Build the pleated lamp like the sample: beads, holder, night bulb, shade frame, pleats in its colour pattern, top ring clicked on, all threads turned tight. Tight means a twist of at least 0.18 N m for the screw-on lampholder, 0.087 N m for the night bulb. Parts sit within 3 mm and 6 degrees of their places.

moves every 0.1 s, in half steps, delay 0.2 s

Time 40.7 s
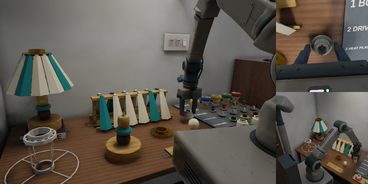C515 R561586464500600500590500543061e562457411

hold
R499496498
R499484498
R499468498500498500500
R495448496500494500500
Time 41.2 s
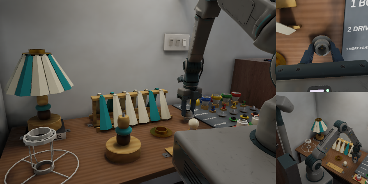C515 R561584464500600500590500543041e562456410

R488434489500490500500
R473432475500482500500
R460440459500474500500
R443444444499464498500
R432444435499458498500
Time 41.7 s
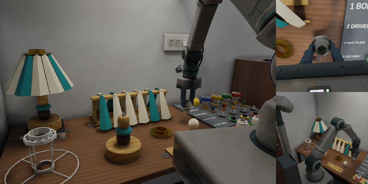C515 R556570459500600500584500554041e561445401

R426444429498454501500
R425446428498452501500
R427450426498452501500
R423454424500454500500
R422456423500454500500
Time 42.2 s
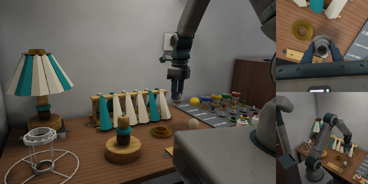C515 R539557442500600500557500582041e558433385

R422458423500454500500
R422462423498454501500
R420468424498454501500e487482451
R419470422500452500500
R418472420500452500500
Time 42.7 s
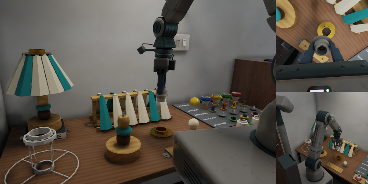C515 R517546420499600500516500599041e556426371

R419474419499454498500
R422480423497456499500
R427484431498460501500
R438490440499466503500
R449504450500476500500
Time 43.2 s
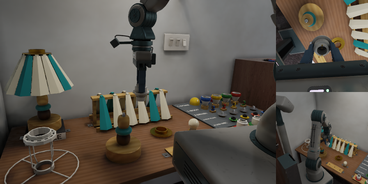C515 R499541402500600500481501598041e552424363

R458518459500484500500
R468524471
R482520481498496501500
R494512492
R498504497
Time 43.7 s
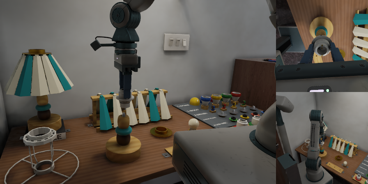C515 R490544393500600500468500595041e547426363

hold
hold
hold
R501510502
R501518502
R501520502
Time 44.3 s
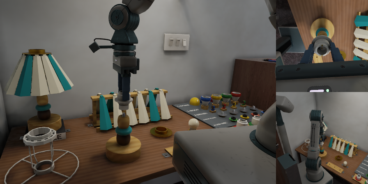C515 R489545393500600499468501595041e547426363

R501516502503500501500
R500512500
R500510500
R500506500
hold
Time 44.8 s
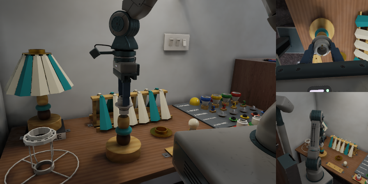C515 R489550393500600500468500595041e544428365

R501500502500500500497
hold
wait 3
R501500502500544500500
R501500502500588500500
R501500502498614501500
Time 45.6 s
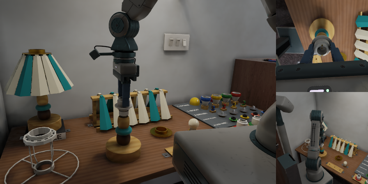C515 R489550393500600500485500599041e544428364

R501500502498616501500
R502500499498614501500
R502498499500614500500
R502498499500614500500
R502498499498614501500
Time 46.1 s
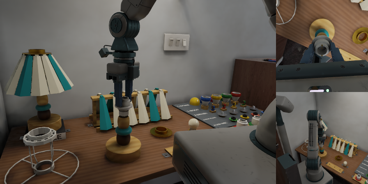C515 R489550393500600500575500566041e540428358

R500498500498614501500
R500498500498614501500
R500498500500614500500e479504468
R500498500500614500500
R500498500501614502500
